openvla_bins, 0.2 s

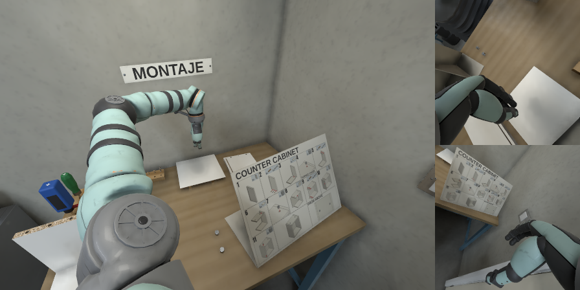R 384 205 36, 4 84 54, 23 -54 81, 62, tips 13 2 104, 18 77 105, 4 76 105. L -93 -7 740, -9 44 89, -23 -88 41, 1, tips 12 -34 104, 18 -46 106, 3 -48 105. Base. Head 53 31. Camera 592, -4 -84 -54

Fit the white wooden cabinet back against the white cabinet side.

128 128 128 128 128 128 197 128 128 128 128 128 128 128 128 128 136 165 132 136 124 128 49 128 128 128 128 127 128 128 127 127 128 128 128 128 128
